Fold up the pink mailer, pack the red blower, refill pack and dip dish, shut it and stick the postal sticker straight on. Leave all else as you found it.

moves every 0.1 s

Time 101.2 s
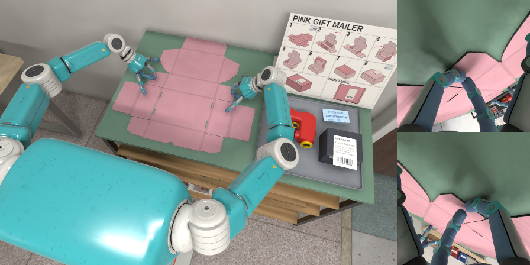C564 R537723404448581526456500410126t500406610i511500622m500592611r496500621e557680319 L448721428557581485525499597126t500595609i506500623m500408611r495500622e366670386

Ri491500500 Li511500504
Ri491500499 Li513500504
R495501501i491500499 L500502498i515500504
L500502498i515500504
Ri496500498 Li515500504
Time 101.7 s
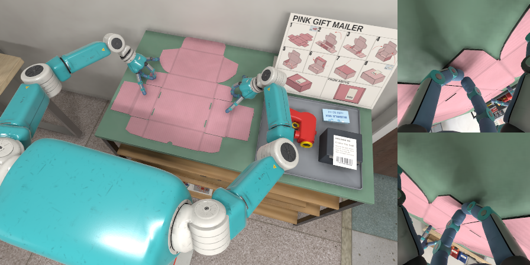C564 R537724404447581526456500410126t500406610i505500624m500592611r494500622e557680319 L448721428557581486526499597126t500595609i509500622m500408611r496500621e366670386

Ri501500498 Li514500505
R497497501i509500501 L499501499i511500505
R501491499i509500500 L496495500i506500504
R507483498i509500500 L491486501i502500503
R513472496i502500500 L486473503i499500502
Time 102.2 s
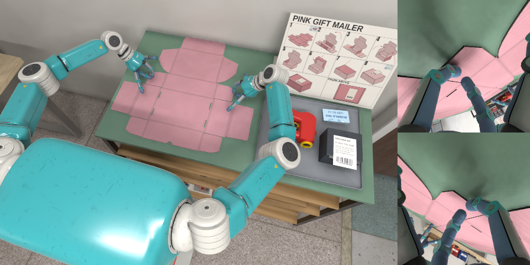C564 R538719404447581525457500410126t500406610i514500623m500592611r496500621e558678319 L446717429557581485526500597126t500595609i514500626m500408611r496500621e364669386

R514469495i497500500 L485469503i495500499
R509480496i495500500 L491480501i496500498
Li497500498
Ri497500500
Ri498500500
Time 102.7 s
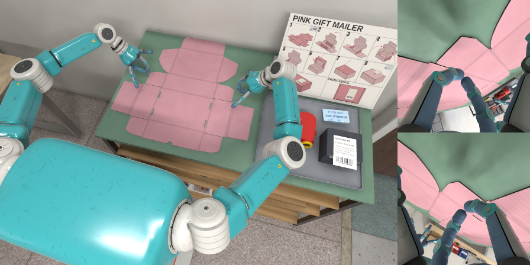C564 R542713403447581526456500410126t500406610i510500624m500592611r496500621e560674318 L443711429557581485526500597126t500595609i509500624m500408611r496500621e361665386

R498503499 L499503499
R492517501 L497518500
R489529502 L496529500
R492526501 L497526500
R496517500 L500516499500500500500
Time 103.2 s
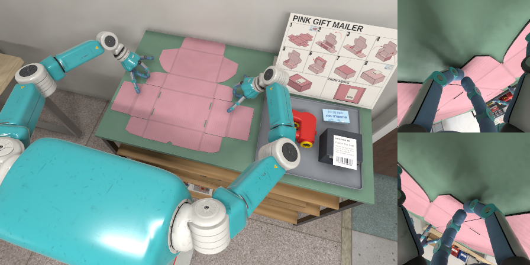C564 R538723404447581526457500410126t500406610i509500624m500592611r496500621e558679318 L442721430557581485526500597126t500595609i508500623m500408611r496500621e361670385

L501507498
R500502499i501500500 Li502500501
Ri503500501 Li505500502
Ri506500502 Li509500503
R498501500i508500503 L501501498i512500504
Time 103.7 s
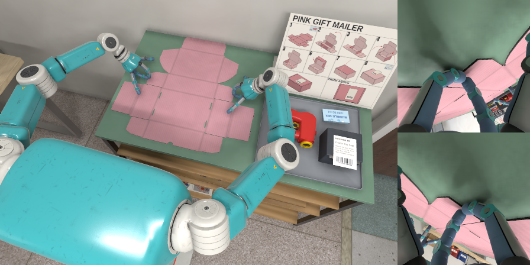C564 R538724404447581526457500410126t500406610i506500622m500592611r495500622e557680319 L442722430557581485526500597126t500595609i506500621m500408611r495500622e362671385

R493502501i511500504 L506502497i515500505
R489504502i512500504 L510502496i516500506
R491503502i513500505 L508501497i513500506
R492503501 L506502497i507500504
Ri506500504 Li501500503
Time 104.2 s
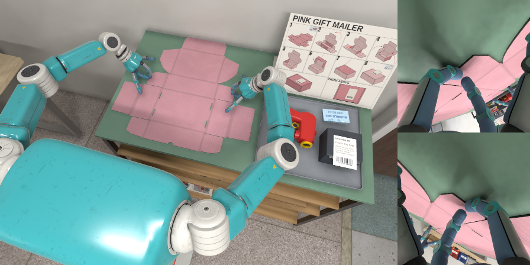C564 R537723404448581526456501410126t500406610i511500623m500592611r496500621e557679319 L444721429557581485526500597126t500595609i510500623m500408611r496500621e363670386

Ri501500503 Li496500501
Ri496500501 Li494500500
Ri496500501 Li497500501
Li501500501
Ri502500502 Li504500501
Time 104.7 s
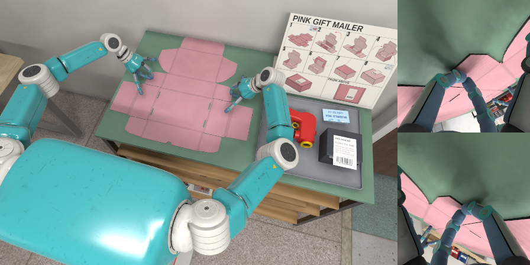C564 R536724404447581526456500410126t500406610i505500623m500592611r494500622e557680319 L445721429557581485526500597126t500595609i504500623m500408611r494500622e364670385

R496502500i505500502 Li508500501
R495503500i508500501 L502502499i509500501
R495504500i509500501 L503503498i510500501
R495503500i509500500 L502502498i513500504
R496501500i511500502 L501501499i515500506
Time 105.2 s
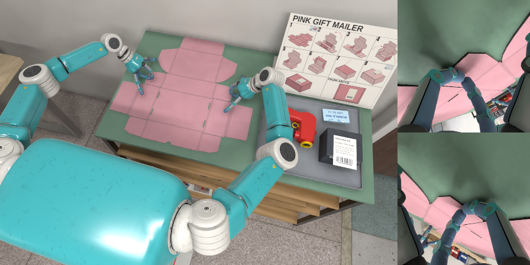C564 R535724405447581526456501410126t500406610i507500621m500592611r495500622e557680319 L445721429557581485526500597126t500595609i508500620m500408611r495500622e364670386

Ri512500504 L500501499i510500505
Ri510500505 Li505500504
Ri503500504 Li500500503
Ri498500502 Li497500501
R499501498i495500501 L500500499i497500501
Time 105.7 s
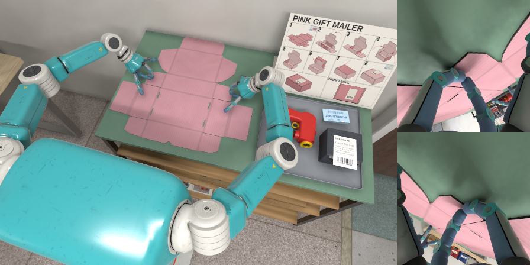C564 R535724405447581526456500410126t500406610i507500622m500592611r496500621e557680319 L445721429557581485526500597126t500595609i506500622m500408611r495500622e364670386

R501495498i495500501 L496493500i500500502
R506485497i498500502 L491484502i502500502
R513472495i501500500 L487472503i502500500
R514469495 L486469502
R508481497 L491480501
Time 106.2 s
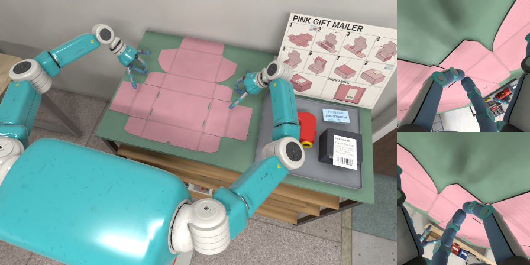C564 R540714403447581526456500410126t500406610i507500624m500592611r495500622e560675318 L440711430557581485526500597126t500595609i508500623m500408611r496500621e359665386

Ri501500499
R500498499
R500498499
hold
hold
R496510500 L500510499
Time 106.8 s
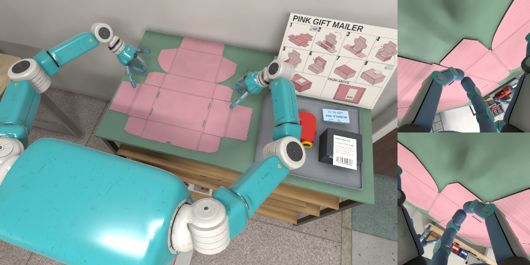C564 R540713403447581526456500410126t500406610i508500623m500592611r496500621e560675318 L440711430557581485526500597126t500595609i509500623m500408611r496500621e359665386

R490525501e492517501 L499526498
R490528500 L499529498
R494522500 L500522498
R498511500 L501511498
Ri502500501
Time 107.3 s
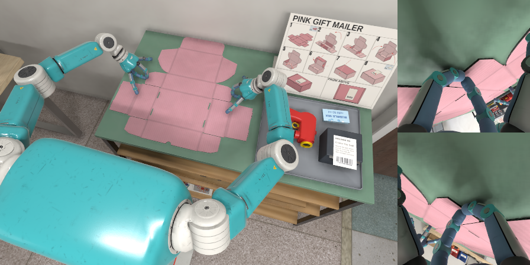C564 R537724404447581526456500410126t500406610i505500622m500592611r495500622e557681318 L440722430557581485526500597126t500595609i507500622m500408611r496500621e360671385

R499503499i506500503 Li503500501
Ri509500504 Li505500502
Ri512500505 Li507500503
R495503500i515500506 L505501498i508500504
R489502502i518500507 L510502496i510500505
R489502502i520500507 L510502496i510500505
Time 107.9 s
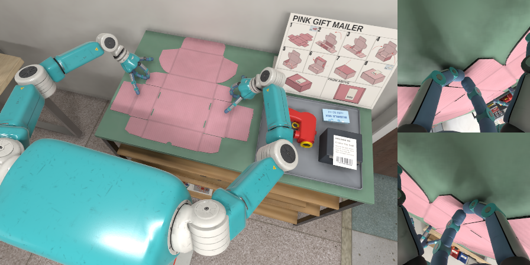C564 R536723404448581526456501410126t500406610i510500623m500592611r495500622e557681319 L441721429557581486525499597126t500595609i509500623m500408611r496500621e361671385

R491503501i519500506 L508501497
R493505500i515500505 Li507500504
Ri509500504 Li504500503
Ri504500503 Li502500502
Ri499500502 Li499500502
Ri495500501 Li497500501
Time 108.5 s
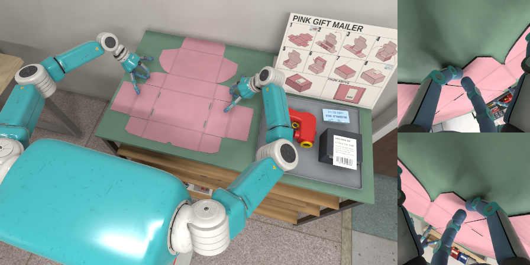C564 R535723404448581526456501410126t500406610i512500624m500592611r496500621e557680319 L441721429556581486525500597126t500595609i511500624m500408611r496500621e361670385

R488505495499497501500i493500499 L500503492i496500500
R480503488499494502500i492500498 L493502484i495500498
R472502481500492502500i492500497 L486502476i495500497
R467502476500490502500i493500495 L482502472i495500496
R468502477500490501500i495500496 L483501473i496500496
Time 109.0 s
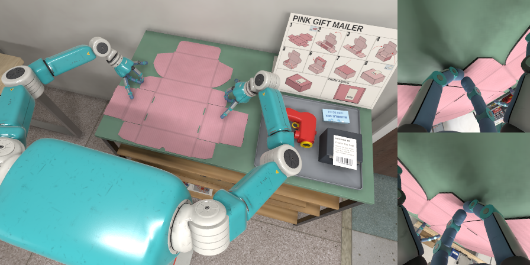C564 R528723397446581521465501406126t500406610i508500624m500592611r496500621e560683314 L434721422556582486525499597126t500595609i509500623m500408611r496500621e349670383

R471502480500491501500i497500497 L485501476i495500495
R479501486500493502500i496500496 L492501482i494500496
Ri494500496 Li492500497
L504500495i491500499
Ri491500498 Li491500499
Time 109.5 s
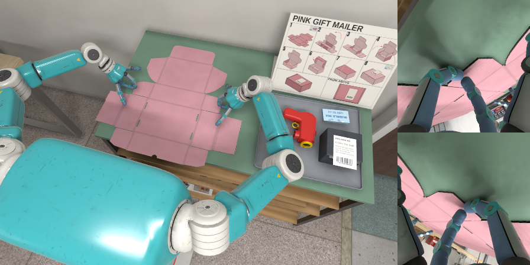C564 R522723391444581516474501404126t500406610i510500622m500592611r496500621e561684311 L428721416556582486525499597126t500595609i510500622m500408611r496500621e341669380

Ri491500499 Li491500499
R493497500 L506497496i491500499
R491492500i491500499 L507492495
R489486501i490500497 L509486495i490500496
R488482501i485500494 L511481495i490500494
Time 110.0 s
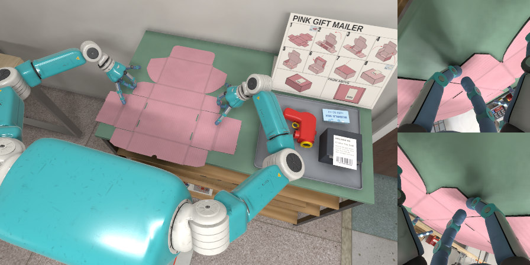C564 R521721391444582515474500404126t500406610i515500628m500592611r496500621e561683312 L429719416555582485526500597126t500595609i514500628m500408611r496500621e341668380

R486478502i482500491 L514477495i491500495
R481477503 L518477493
R475478505500499502500 L523478491
R469481506 L528481490
R465488507i479500491 L531485489
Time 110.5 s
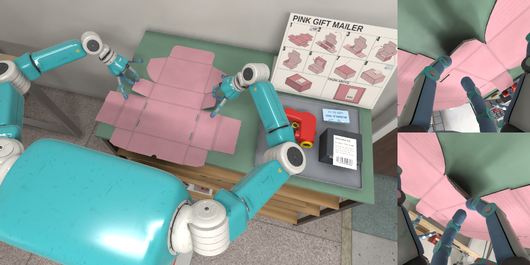C564 R517709392445582516473501404126t500406610i513500626m500592611r496500621e560678316 L434708415555583486525499597126t500595609i531500630m500408611r496500621e345662383

R471495507 L529492491
R476491505 L524491493t500499501
R473492505 L525493491
R472500507 L527500492
R473508507 L528508493
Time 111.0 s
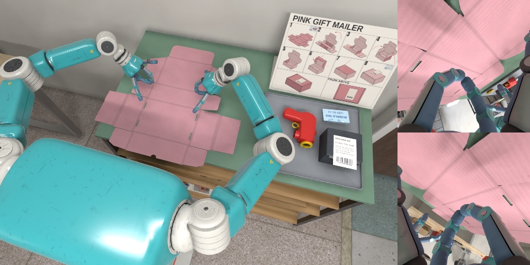C564 R499707397443581515474500403126t500406610i503500622m500592611r493500623e553678323 L451705410556581485526500597126t500594610i507500624m500408611r496500621e356662386

R476515505 L524515492t500501499
R479520505 L520520493
R484524504 L514524495
R490525502 L509525496
R497499498e498504499 L502499497
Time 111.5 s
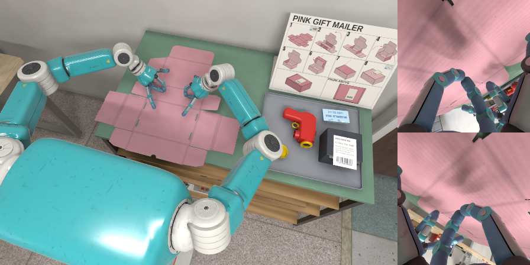C564 R489719400443581515474500403126t500406610i503500622m500592611r493500623e547684326 L461717407556581485526500597126t500595609i507500624m500408611r496500621e364668386

R502463493e507489500 L495463496
R507452478 L484452485
R510466459 L472466469
R513482446 L463481460
R516493442 L457492458
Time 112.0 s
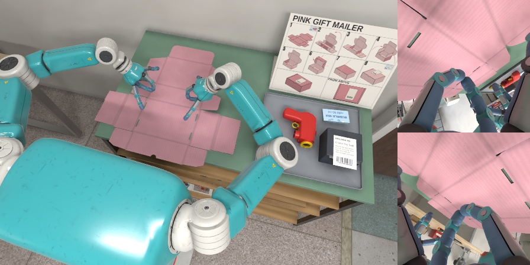C564 R492703387443581516474500403126t500406610i503500622m500592611r493500623e558680317 L453701398557581485526499597126t500595609i507500624m500408611r496500621e350659385

R526501448 L450500469
R539506458 L444506484
R550510468 L441510498
R555512476 L440511507
R557512480 L440512511
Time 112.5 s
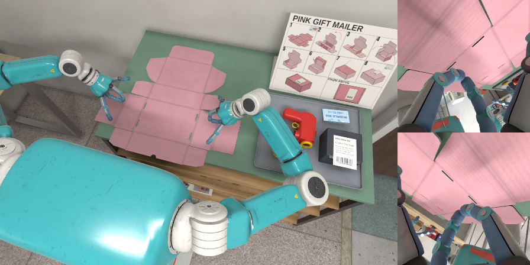C564 R515707363443581515474500403126t500406610i503500622m500592611r493500623e574680291 L420704389557581485526499597126t500595609i507500624m500408611r496500621e322657371

R557512481 L441512513
R551520483 L447519512
R541530487 L457529509e482499481
R526533492 L473533505
R510529497 L490529502
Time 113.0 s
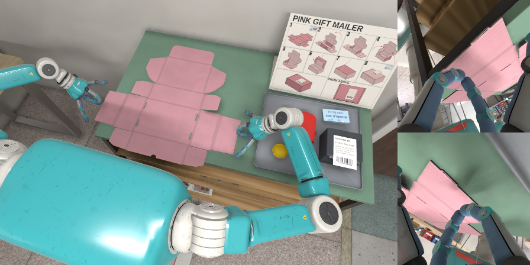C564 R539720355443581515474500403126t500406610i503500622m500592611r493500623e577681276 L395717394557581485526500597126t500595609i507500624m500408611r496500621e310656359

R500517500 L500518500
R498507500 L501507499
hold
hold
hold
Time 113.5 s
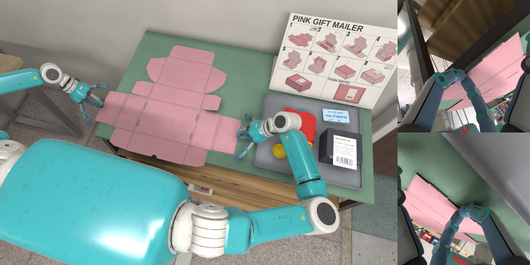C564 R539724355443581515474500403126t500406610i501500621m500592611r491500623e577683276 L395722394557581485526500597126t500595609i507500624m500408611r496500621e310658359

hold
hold
L501499500
hold
hold
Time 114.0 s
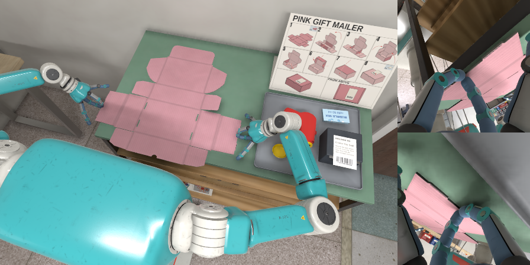C564 R539724355443581515474500403126t500406610i501500621m500592611r491500623e577683276 L395723394557581485526500597126t500595609i507500624m500408611r496500621e310658359

R498472500499501497500 L500472500501500503500
R493446500498501493500 L501447502501500506500
R481442501498500491500 L509443507502501506500
R467455503498500491500 L519455514501501504500
R452474507498500492500e492495536 L533473526500500500500
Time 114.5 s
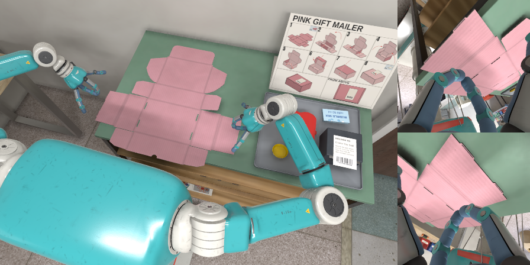C564 R531703356453587513473500404126t500406610i501500621m500592611r491500623e579672283 L399701398550586486527500596126t500595609i507500624m500408611r496500621e314650363

R442491509497500492500 L543491534499500496500
R436497510498500493500 L547499537498500495500
R436497510498500493500 L544504535499500496500
R436497509498500493500 L533513524500500497500
R437499509498500492500 L520525513500500498500
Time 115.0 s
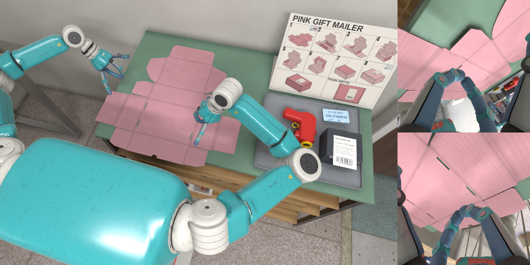C564 R498701362466594509474500404126t500406610i501500621m500592611r491500623e566673311 L422702416555582484527501596126t500595609i507500624m500408611r496500621e335659379

R439506509498500493500 L508531505
R446518508499500494500 L502531501
R464537505 L501530499
R482550503 L501527498
R494541501500501500500 L501517498
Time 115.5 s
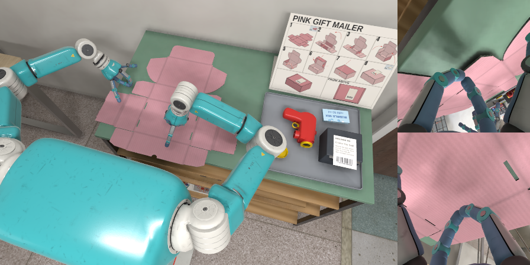C564 R475716366475597507474500403126t500406610i501500621m500592611r491500623e549679327 L424719417556581484527501596126t500595609i507500624m500408611r496500621e339668379

R499522500
R500513499
R500512498 L499498499
R500507499
Rr509500496
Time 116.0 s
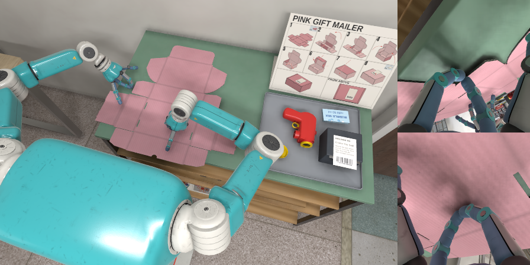C564 R474724366475596508473501404126t500406610i501500621m500592611r492500623e548683325 L425720417556581484527500596126t500595609i507500624m500408611r496500621e339669379

Rr513500494
hold
Rr513500494 L501499500
Rr514500494 L505499499
Rr514500493 L510499497
Rr515500493 L512500496
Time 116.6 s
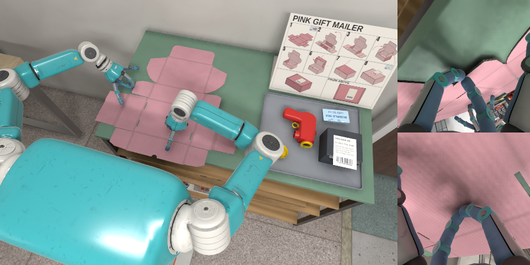C564 R474724366474596508473501404126t500406610i501500621m500592611r493500623e548683325 L427721416556581484527500596126t500595609i507500624m500408611r496500621e340669380

Rr516500491 L512498497
Rr517500490 L511487497
Rr516500490 L512477496500500499500i494500497
Rr509500495 L514474494
Rr505500498 L517477493i492500496
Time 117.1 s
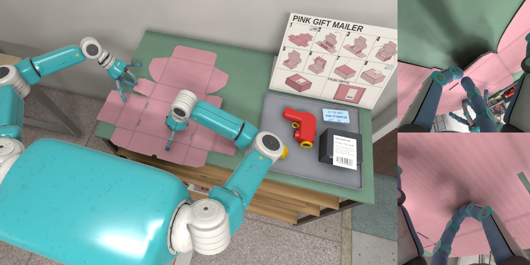C564 R474724366475596508473501404126t500406610i502500621m500592611r494500622e548683325 L431715416556581485526500597126t500595609i510500625m500408611r496500621e342666381

R500506499499500500500r503500498 L522480492i493500496
L525483491
R500506499r503500499 L525488492
L524492492r503500499
L525495492r505500498
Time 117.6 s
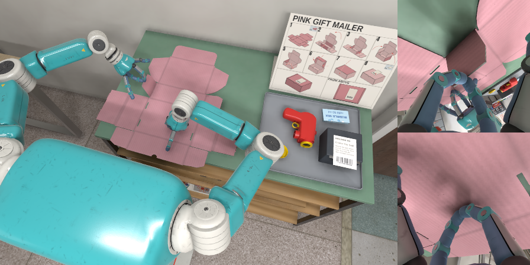C564 R475724366474596508473500404126t500406610i501500621m500592611r493500622e548683325 L443705412557581485526500596126t500595609i503500620m500408611r494500622e349662384

L528498492r507500496
L529505492r509500495
Rr505500498 L527511492r509500494
Rr504500499 L523518494
L518524495r509500493
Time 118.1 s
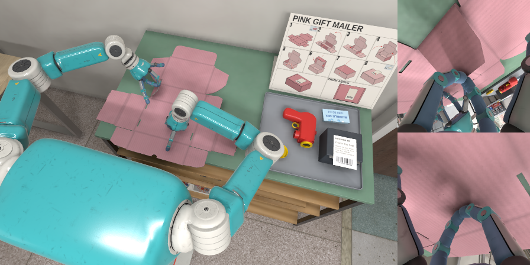C564 R475724366474596508473500404126t500406610i501500621m500592611r493500622e548683325 L458708408557581484527500596126t500595609i504500621m500408611r496500621e361664386

L512528497r505500497
Rr505500498 L505523499r508500495
Rr508500497 L497493499r512500494
Rr512500496 L491462497r516500491
Rr512500495 L480455486r515500491
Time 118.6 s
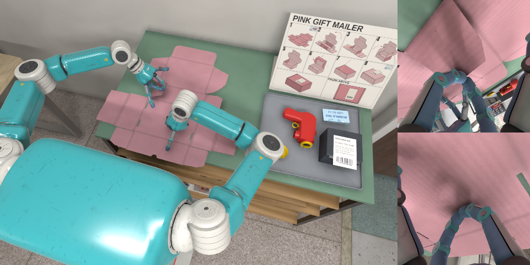C564 R474724366474596508473500404126t500406610i501500621m500592611r493500622e548683325 L460709406557581484526500596126t500595609i506500622m500408611r496500621e362664386

R500506499r513500494 L471465474r505500497
Rr515500492 L463478466r499500500e455481492
Rr508500496 L463487464e456486489
Rr505500498 L476494476r498500501
Rr503500498 L492498492
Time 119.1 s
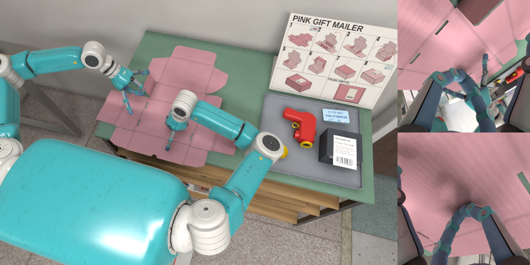C564 R474724366474596508473500404126t500406610i502500621m500592611r494500623e548684325 L444698391557581485526499597126t500595609i507500623m500408611r496500621e343656383

hold
Rr505500497
Rr507500497
Rr505500498
Rr505500499 L500500500
Rr507500498
Rr510500496
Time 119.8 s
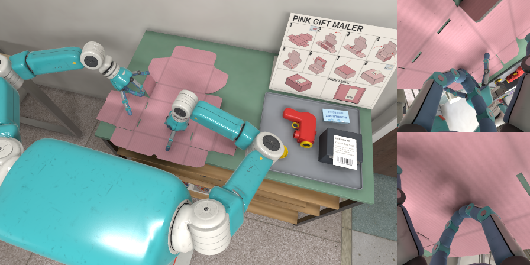C564 R474724366474596508473500404126t500406610i501500621m500592611r492500622e548684325 L443698390557581484526500596126t500595609i506500622m500408611r495500622e342656382

Rr512500495 L500499501
Rr512500495
Rr513500495
R507493497500500503500r514500494
R518470494502500509500r515500492
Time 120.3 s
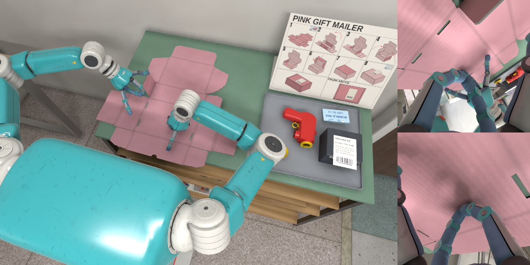C564 R475723365472596507473500404126t500406610i503500622m500592611r494500623e550684324 L443698391557581484527500596126t500595609i506500622m500408611r495500622e343656382

R525448492504500515500r507500496
R527441490505499516500r503500497
R521454492504499512500r502500497
R510478496502500506500r503500497
R502494499500500502500
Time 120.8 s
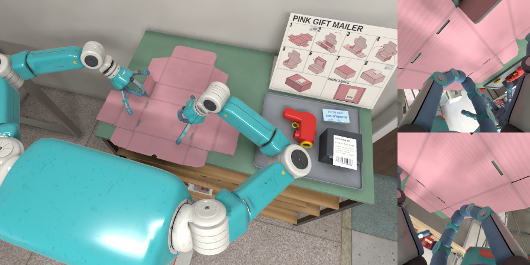C564 R486700362452587514473500404126t500406610i502500622m500592611r492500623e564677312 L444698391557581484527500596126t500595609i506500622m500408611r495500622e343656382

Rr504500498
hold
R510499507500501501500 L506498490502501507500
R528499521501502502500 L516496475505502519500
R543499530501502503500 L524502465507502524500
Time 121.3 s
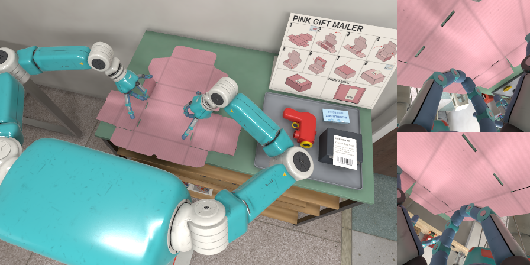C564 R494700369450585515472500404126t500406610i502500622m500592611r492500623e565677310 L448698384541590487528500596126t500595609i506500622m500408611r495500622e350652385

R550500532501501504500 L527515461507501521500
R550500532501500504500 L522533469505500514500
R550501531502500503500 L514548484
R547505529502500502500 L507546494
R540512526501500502500 L502530498500500500500
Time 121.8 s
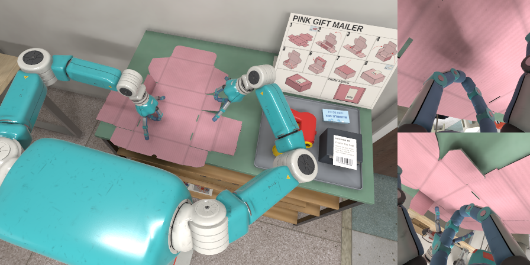C564 R521702386444582516472500404126t500406610i502500622m500592611r492500623e567676309 L456718374525597492528500596126t500595609i506500622m500408611r495500622e371656388

R527519518501500502500 L500516499
R512526508 L500513499
R501530502 L499510499
R497530501
R497524501 L499504499r503500499
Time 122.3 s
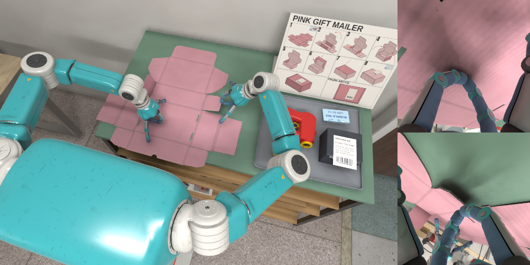C564 R525718389443581516472500404126t500406610i502500622m500592611r492500623e564681310 L456722374525596493528500596126t500595609i503500620m500408611r494500622e372659388

Lr506500498
R500501499 Lr508500497
Lr510500496
Lr512500495
R497499501 Lr513500494
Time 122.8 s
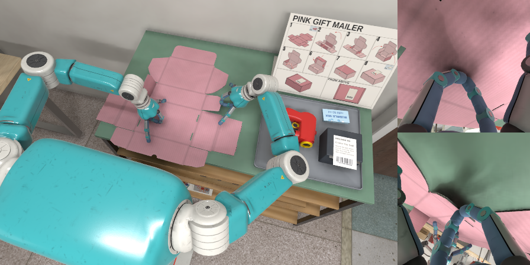C564 R525719390444581517472500404126t500406610i502500622m500592611r492500623e563682310 L457722374526596493528500596126t500595609i504500621m500408611r495500622e372659388

R492500502 Lr514500493
R489501503e494506504 Lr514500491
R488501503
R488498503 Lr507500494
R489492502r506500497 Lr502500498
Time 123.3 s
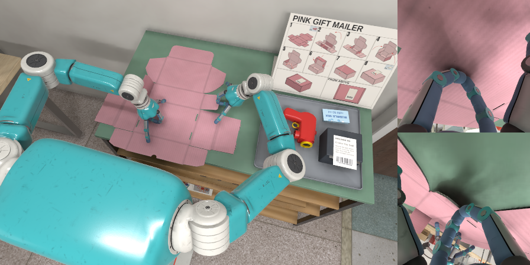C564 R521719391444581517471500404126t500406610i502500621m500592611r494500622e562683311 L456722373525597493528500596126t500595609i505500620m500408611r496500621e372659388

R488486502r508500496 Lr501500499
R484482503r509500495 Lr501500499
R479481504r510500493 Lr501500500
R475482505r504500497
R473486506r502500499
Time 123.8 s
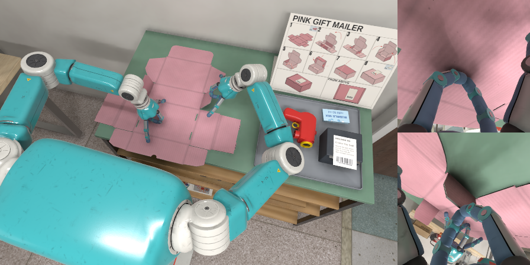C564 R513708394444581517471501404126t500406610i502500621m500592611r493500622e560680316 L456722373525597493528500596126t500595609i504500620m500408611r495500621e372659388

R474491506
R474494506
R473497507r508500497
R471501507r510500495
R472507508r506500497
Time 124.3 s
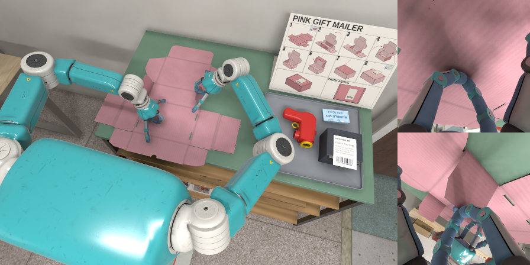C564 R500707397444581517471500404126t500406610i501500621m500592611r494500623e554679322 L456722374525597493528500596126t500595609i504500620m500408611r495500621e372659388

R474514508r505500497
R479521506r504500498
R485525505r504500498
R490527503
R496508500
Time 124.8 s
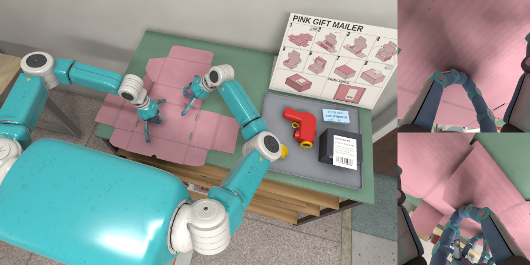C564 R489719400444581517472500404126t500406610i500500621m500592611r489500625e547684326 L456722374525596493528500596126t500595609i504500620m500408611r495500621e372659388

R503473496r511500493
R507454485
R509458469
R512473455r509500495e529499473
R514483447
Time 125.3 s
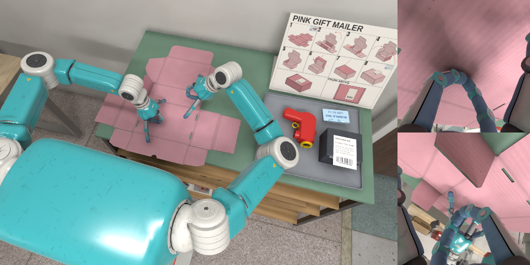C564 R493702388444581517471501404126t500406610i501500621m500592611r492500623e557679319 L456722374525597493528500596126t500595609i504500620m500408611r495500621e372659388

R510492456
R504496479
R501499496
hold
hold
hold
